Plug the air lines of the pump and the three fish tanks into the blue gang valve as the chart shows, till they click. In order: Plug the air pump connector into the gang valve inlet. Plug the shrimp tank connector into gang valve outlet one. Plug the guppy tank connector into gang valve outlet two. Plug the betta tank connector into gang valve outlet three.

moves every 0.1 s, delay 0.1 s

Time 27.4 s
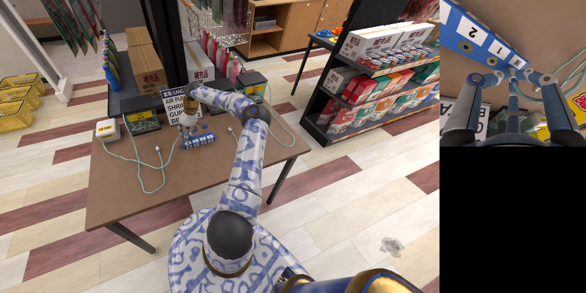C550 R462662405478597486417474450010t500485645i511507644m491507646e531591357

R500506500t500514493i485491491m519484485
hold
Rm518484486
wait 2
R500504500t500507497i493495496m509491494e501505501
R500502500t500499500i499500500m501500500e501504501
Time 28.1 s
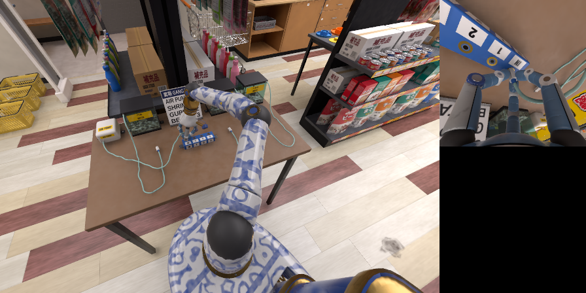C550 R462662406478597486417474450010t500485645i511507643m492507646e531592357

R500501500i501500500m499500500e501502500
R500500500t500499500i501501500m499500500
Rt500498500i502501500m499500500
R501498500t500501500i499500500m501499500
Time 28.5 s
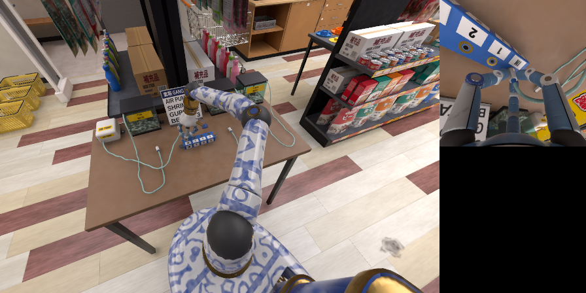C550 R462662405479597486417474450015t500483645i513509644m490509646e531592357

R504494501t500494500i505502500m495503499
R508490503t500489500i510505501m485507499
R514488507501499499500t500490501i512506502m483507499
R520488511502498499500i508504502m489504500
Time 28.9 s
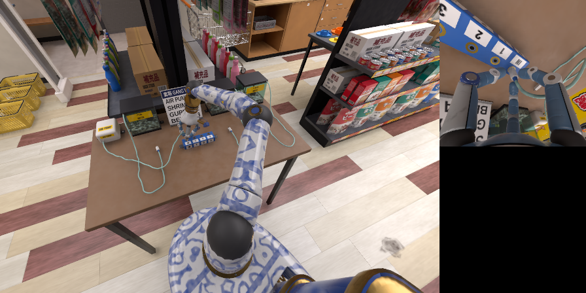C550 R465659407479597486418475449035t500474646i521513645m478514646e532590356

R527490514508492499500i503501502m497501501
R532492515515485498500m501499501
R534493515520480497500
R535494515523478496500e533491482
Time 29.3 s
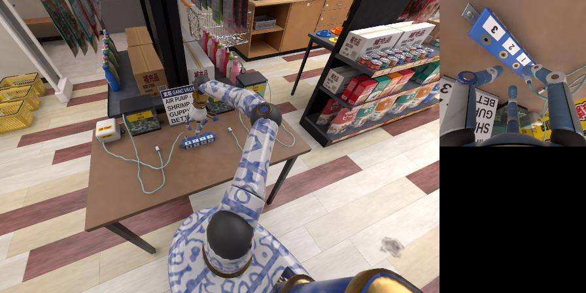C550 R478655413483599500428488431040t500472646i524514647m475515647e540586351

R537496514524477496500
R538497514524477496500
R538499512524477496500i501500500
R537501511524477496500
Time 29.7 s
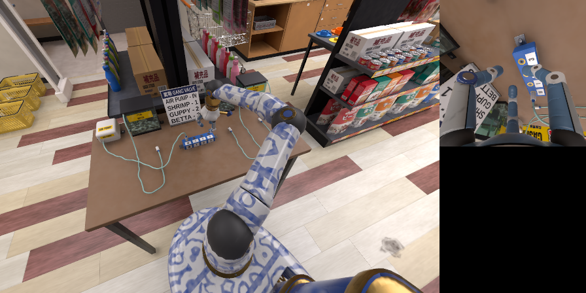C550 R494655419485595527456518412040t500472646i524514647m475514647e556584342

R538504509524477497500
R538507507524477497500
R539510505524477497500e541525464
R539513504524477496500
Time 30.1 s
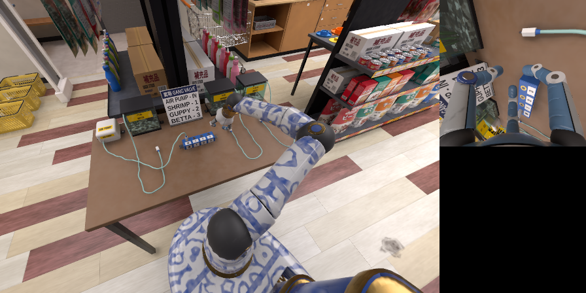C550 R509657423476583550489549414040t500472646i525514647m475514647e572590328

R539515504524478496500
R537514503523479497500
R530511502518484498500
R520507502512489498500
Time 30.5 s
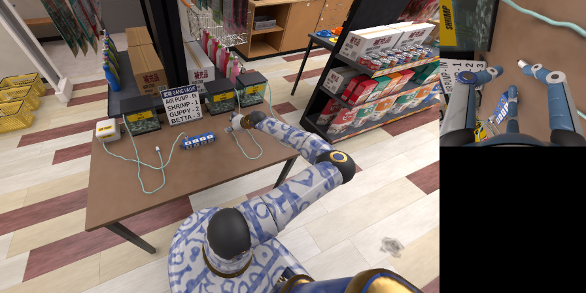C550 R523663424462568564516572433040t500472646i525514647m475514647e583604314

R510505501506494499500
hold
hold
hold
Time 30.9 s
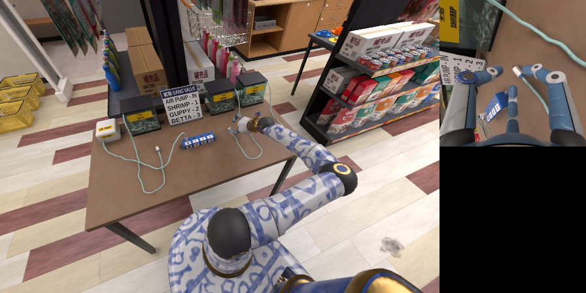C550 R526664424459565565520575437040t500472646i525514647m475514647e585608312

R495504503i498500500m501499500
R491509506t500504499i493497498m506496498
R489513507500499499500t500502500i498499500m502499500
R490514506t500503500i496497499m504498499
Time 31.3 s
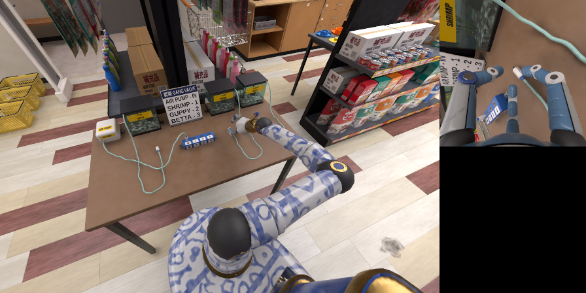C550 R523667426459565564521575437033t500475646i521512646m479512646e584609315

R493513504t500508497i490494496m510495496e497510507
R497512502t500501500i498499500m502499500
R499511501t500498501i503502501m497501501
R499510500t500498502i502501503m497501503
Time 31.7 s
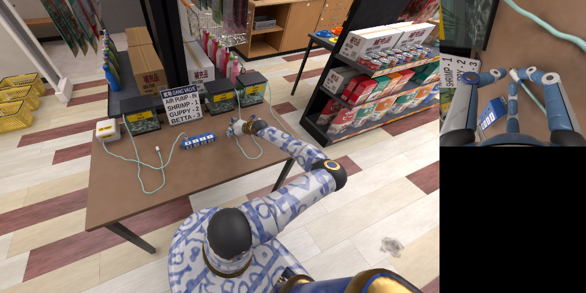C550 R521673427459565564521575438026t500477646i517509645m482510645e582613317

R500507500t500503501i499500502m501499502
R500506500i498502502
R499505501t500505500i497503502m505499500
R498505501t500505500i497503502m506499500
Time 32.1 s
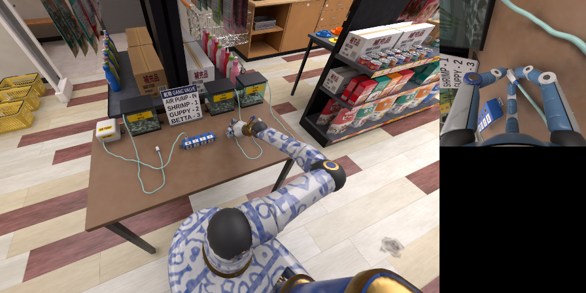C550 R522674427460565565522575438019t500480647i514503645m483507647e582613318

R498505501t500505500i496503502
R499505500t500505500i498504501m503501500
R499505501t500505500i501506501m500503500
R499505501t500504498i495503499m506500498
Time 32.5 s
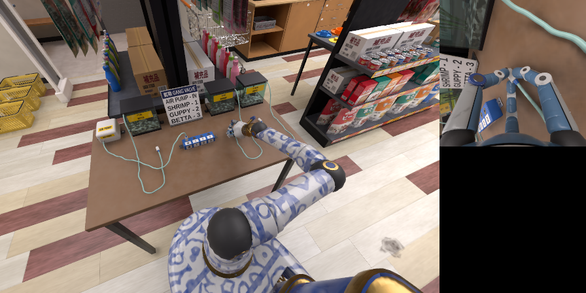C550 R521674427460565565521576438012t500485647i512501645m485505646e582614318

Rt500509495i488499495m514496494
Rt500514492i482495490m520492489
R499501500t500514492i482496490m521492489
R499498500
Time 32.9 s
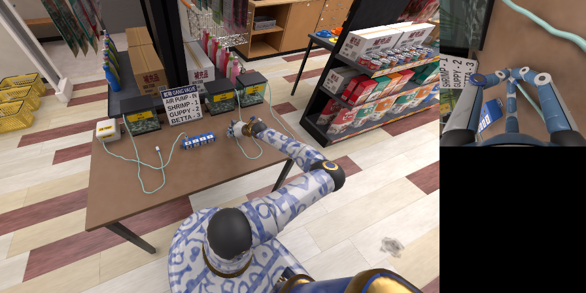C550 R521674427460565565521576438009t500487646i510499644m486505646e582614318

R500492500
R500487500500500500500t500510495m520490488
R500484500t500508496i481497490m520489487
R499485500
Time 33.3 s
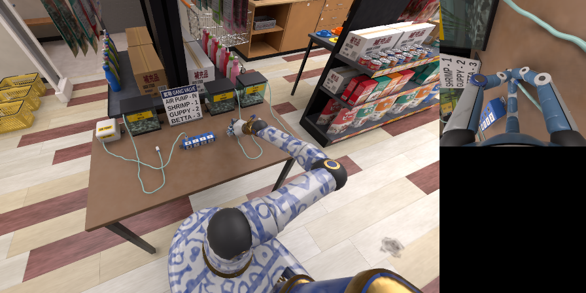C550 R521670427460565565521575438007t500491644i510500644m487506646e583611317

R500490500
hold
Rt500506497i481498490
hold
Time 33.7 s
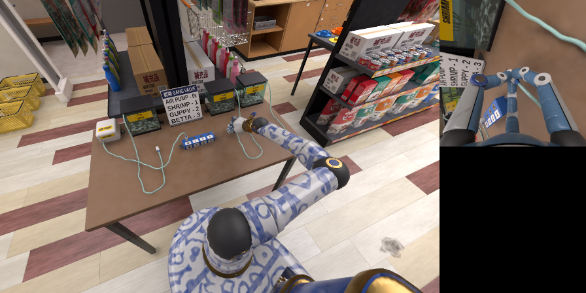C550 R521668427460565565521575438007t500491644i510500644m487506646e583609317

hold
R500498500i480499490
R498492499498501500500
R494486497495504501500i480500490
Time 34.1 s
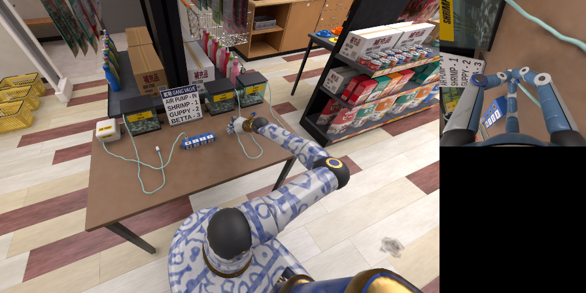C550 R521666427460565564521575437006t500491644i510500644m487506646e582608317

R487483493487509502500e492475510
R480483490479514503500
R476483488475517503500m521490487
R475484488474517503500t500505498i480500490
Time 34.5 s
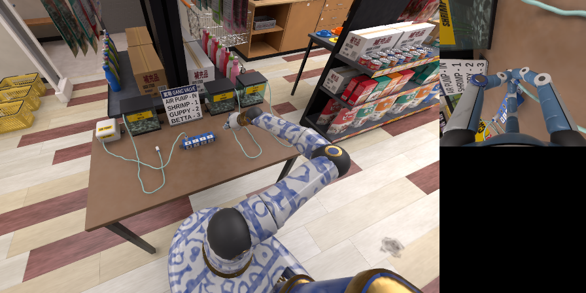C550 R514659423468578554504558418006t500491644i510500645m487506646e577595323

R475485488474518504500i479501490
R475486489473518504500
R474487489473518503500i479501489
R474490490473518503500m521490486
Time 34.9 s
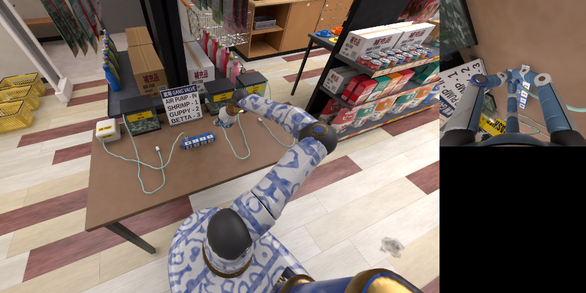C550 R505654418474592530478525406006t500491644i510501645m487506646e566585333

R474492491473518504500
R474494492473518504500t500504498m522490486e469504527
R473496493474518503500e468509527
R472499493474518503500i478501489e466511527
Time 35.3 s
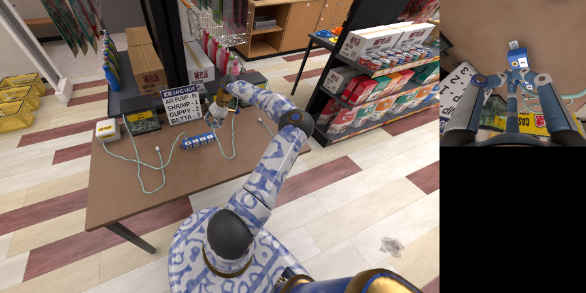C550 R494651414473596502452489413006t500491644i510501645m486506646e553586344

R471502494474518504500
R472504494474518504500
R472504495474518503500t500503499i478502489
R473505495475517503500
